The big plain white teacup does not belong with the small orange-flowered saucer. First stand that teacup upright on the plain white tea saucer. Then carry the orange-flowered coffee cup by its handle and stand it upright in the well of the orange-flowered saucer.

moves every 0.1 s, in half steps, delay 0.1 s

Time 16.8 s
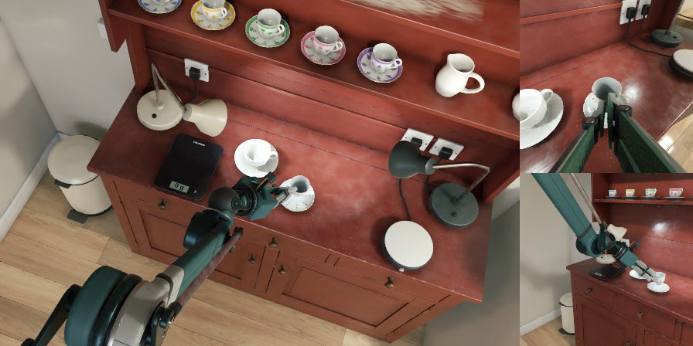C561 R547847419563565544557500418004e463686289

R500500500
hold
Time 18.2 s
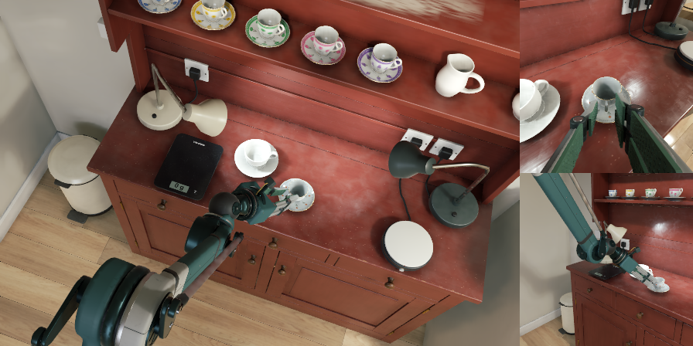C561 R547853419562565544557500418034e464689293

hold
R485484489
R468466479500500500536
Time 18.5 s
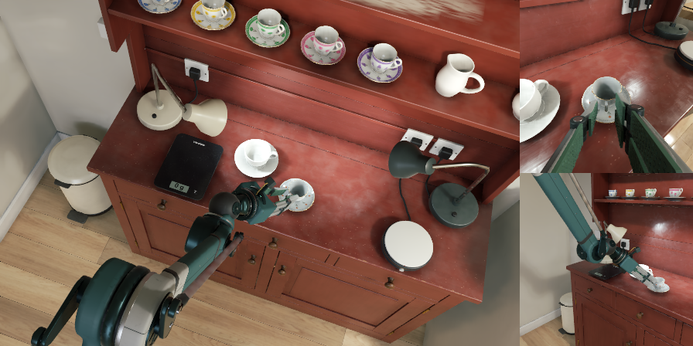C561 R547853419562565543557500418034e464689293

R457448469
R457442469
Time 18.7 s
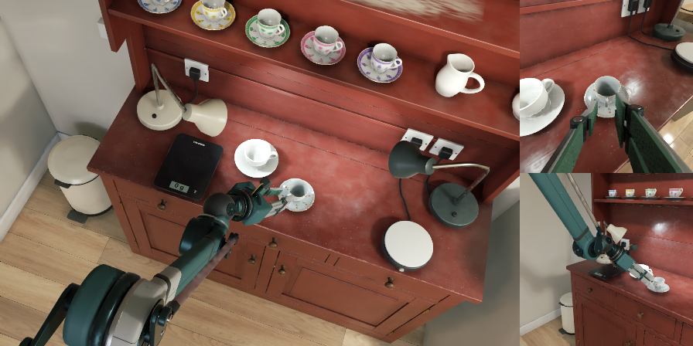C561 R542848416562566544557500418034e462686290

R456434467
R457436469
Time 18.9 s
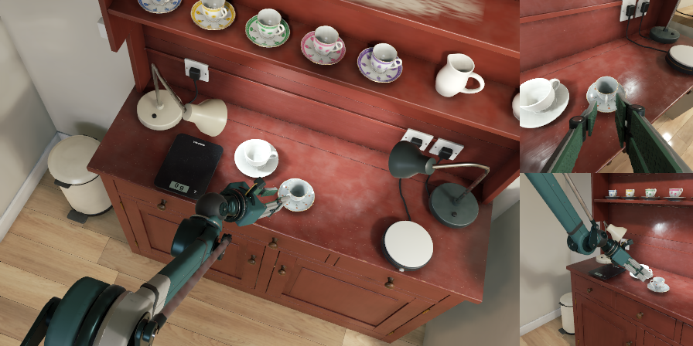C561 R537841412562566543557500418043e458681283

R463446475
R473460481
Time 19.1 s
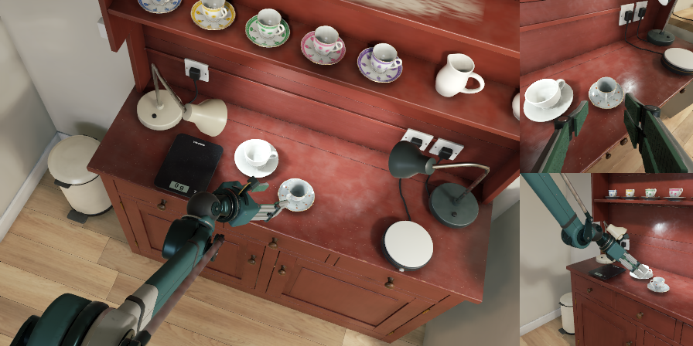C561 R532834409562566543557500418070e454676276

R486480492
hold
